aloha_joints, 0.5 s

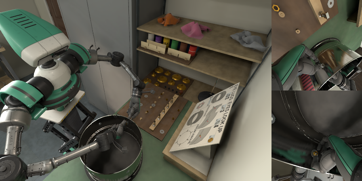R joints 77 58 -89 108 124 -44 131, 447 -31 115, 16 99 0, -18 3 -98, 10, tips 18 29 106, 17 65 108, 6 43 73, -10 40 64, -22 40 56. L joints 62 50 -70 98 116 -54 104, 460 12 114, -16 -99 1, -20 4 98, 0, tips 16 -39 124, 16 -53 125, 7 -45 62, -10 -43 56, -22 -42 51. Torso joints 345. Base. Camera 660 -491 833, -23 70 -68, 95 31 0
[1.080, 0.865, -1.230, 1.716, 2.019, -0.941, 1.821, 0.00, 0.016, -0.039, 0.124, 0.016, -0.053, 0.125, 0.007, -0.045, 0.062, -0.010, -0.043, 0.056, -0.022, -0.042, 0.051, 1.337, 1.017, -1.561, 1.879, 2.173, -0.767, 2.284, 0.10, 0.018, 0.029, 0.106, 0.017, 0.065, 0.108, 0.006, 0.043, 0.073, -0.010, 0.040, 0.064, -0.022, 0.040, 0.056, 0.345, 0.000, 0.000, 0.000]

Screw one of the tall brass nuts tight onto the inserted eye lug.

[1.237, 0.555, -1.333, 1.167, 2.387, -1.600, 2.349, 0.00, 0.018, -0.052, 0.119, 0.018, -0.041, 0.120, 0.007, -0.044, 0.063, -0.011, -0.043, 0.056, -0.021, -0.042, 0.051, 1.363, 1.104, -1.679, 2.084, 1.549, -0.383, 2.362, 0.11, 0.017, 0.029, 0.106, 0.017, 0.065, 0.108, 0.006, 0.044, 0.074, -0.010, 0.040, 0.065, -0.022, 0.039, 0.059, 0.345, 0.000, 0.000, 0.000]
